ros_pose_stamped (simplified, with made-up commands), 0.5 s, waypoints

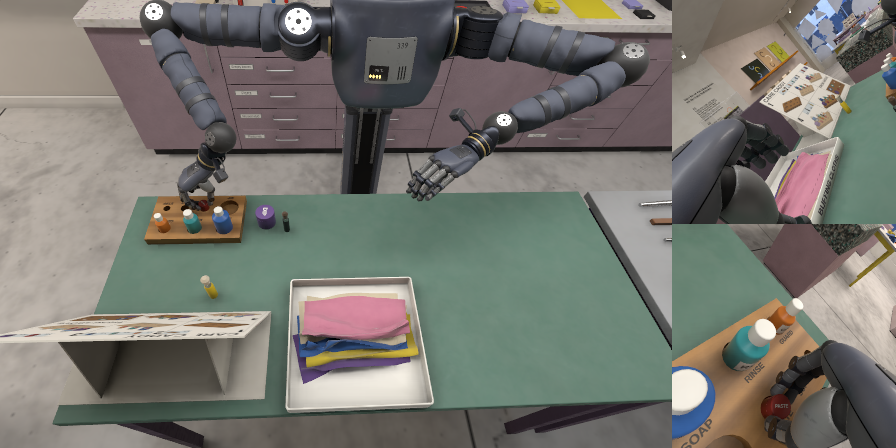R 318 -512 46, -1 4 -100, 24 -97 -4, 17, tips 16 30 124, 24 62 125, 6 62 125, -10 43 56, -22 41 51. L 430 53 205, 30 -46 -84, -41 73 -54, 65, tips 15 -7 124, 21 -87 126, 4 -87 125, -12 -88 121, -27 -89 109. Base. Camera 978 -197 826, -59 6 -80, 6 100 3
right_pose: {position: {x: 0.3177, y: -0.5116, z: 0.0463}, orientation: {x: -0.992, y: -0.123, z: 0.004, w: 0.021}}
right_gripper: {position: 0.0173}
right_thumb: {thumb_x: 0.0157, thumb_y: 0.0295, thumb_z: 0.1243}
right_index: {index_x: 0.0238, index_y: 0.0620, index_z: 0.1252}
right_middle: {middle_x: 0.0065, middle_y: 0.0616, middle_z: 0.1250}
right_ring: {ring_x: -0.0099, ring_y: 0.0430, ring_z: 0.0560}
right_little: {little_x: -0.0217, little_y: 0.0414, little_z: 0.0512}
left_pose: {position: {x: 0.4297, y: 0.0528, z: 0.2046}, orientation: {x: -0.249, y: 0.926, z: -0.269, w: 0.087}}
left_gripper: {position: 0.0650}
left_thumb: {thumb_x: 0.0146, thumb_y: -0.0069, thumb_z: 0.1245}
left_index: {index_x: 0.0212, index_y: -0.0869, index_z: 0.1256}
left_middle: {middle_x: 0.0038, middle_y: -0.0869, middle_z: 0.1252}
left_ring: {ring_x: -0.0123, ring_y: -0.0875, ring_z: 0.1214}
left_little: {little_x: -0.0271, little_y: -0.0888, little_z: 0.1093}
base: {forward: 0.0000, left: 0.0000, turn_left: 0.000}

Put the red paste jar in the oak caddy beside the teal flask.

right_pose: {position: {x: 0.3176, y: -0.5111, z: 0.0451}, orientation: {x: -0.992, y: -0.123, z: 0.005, w: 0.021}}
right_gripper: {position: 0.0282}
right_thumb: {thumb_x: 0.0156, thumb_y: 0.0229, thumb_z: 0.1244}
right_index: {index_x: 0.0239, index_y: 0.0690, index_z: 0.1254}
right_middle: {middle_x: 0.0065, middle_y: 0.0689, middle_z: 0.1252}
right_ring: {ring_x: -0.0100, ring_y: 0.0427, ring_z: 0.0568}
right_little: {little_x: -0.0210, little_y: 0.0406, little_z: 0.0521}
left_pose: {position: {x: 0.4304, y: 0.0532, z: 0.2049}, orientation: {x: -0.255, y: 0.925, z: -0.267, w: 0.088}}
left_gripper: {position: 0.0652}
left_thumb: {thumb_x: 0.0146, thumb_y: -0.0068, thumb_z: 0.1245}
left_index: {index_x: 0.0211, index_y: -0.0871, index_z: 0.1256}
left_middle: {middle_x: 0.0039, middle_y: -0.0872, middle_z: 0.1252}
left_ring: {ring_x: -0.0123, ring_y: -0.0877, ring_z: 0.1214}
left_little: {little_x: -0.0279, little_y: -0.0891, little_z: 0.1086}
base: {forward: 0.0002, left: 0.0000, turn_left: 0.000}
